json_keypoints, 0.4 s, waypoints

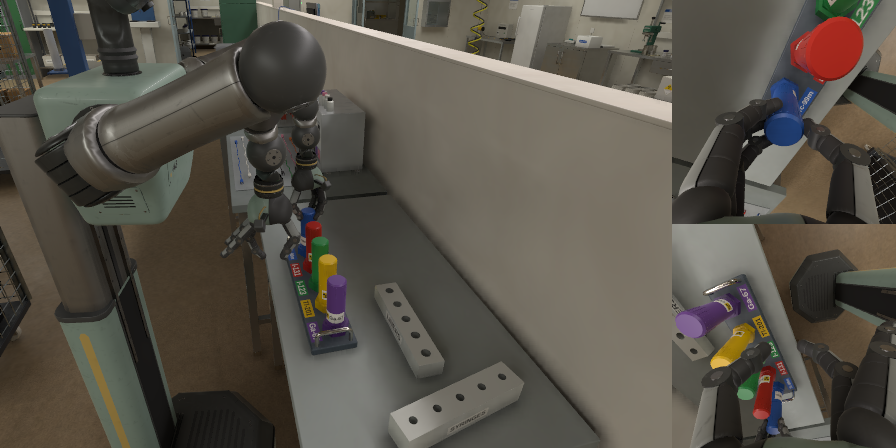R 321 -83 221, 0 0 -100, -100 10 0, 29, tips 0 -24 145, 23 101 131, 0 23 147, -23 103 129. L 404 218 158, 1 0 -100, -84 -54 -1, 36, tips 0 28 144, 23 -11 148, 0 -26 146, -23 -14 147. Base. Camera 389 -840 721, 8 87 -49, 100 -8 2
{"right": {"points": [322.0, -83.1, 340.5, 346.0, -85.5, 220.4, 297.0, -80.7, 220.6], "thumb": [0.0, -24.1, 144.6], "index": [23.0, 100.7, 130.9], "middle": [0.0, 22.9, 146.6], "ring": [-23.0, 102.6, 129.2]}, "left": {"points": [402.8, 217.8, 278.2, 380.5, 203.1, 157.9, 428.0, 233.4, 158.6], "thumb": [0.0, 27.6, 144.2], "index": [23.0, -10.8, 147.6], "middle": [0.0, -26.4, 146.0], "ring": [-23.0, -14.4, 146.5]}, "base": [0.0, 0.0, 0.000]}

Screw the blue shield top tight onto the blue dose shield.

{"right": {"points": [322.1, -82.8, 340.5, 346.3, -85.2, 220.4, 296.9, -80.4, 220.6], "thumb": [0.0, -25.0, 144.5], "index": [23.0, 102.3, 129.4], "middle": [0.0, 23.4, 146.6], "ring": [-23.0, 102.5, 129.3]}, "left": {"points": [403.6, 217.6, 279.4, 378.9, 204.5, 159.1, 431.0, 231.0, 159.7], "thumb": [0.0, 28.8, 144.3], "index": [23.0, -11.9, 147.7], "middle": [0.0, -27.9, 146.4], "ring": [-23.0, -15.9, 146.8]}, "base": [-0.1, 0.1, 0.000]}
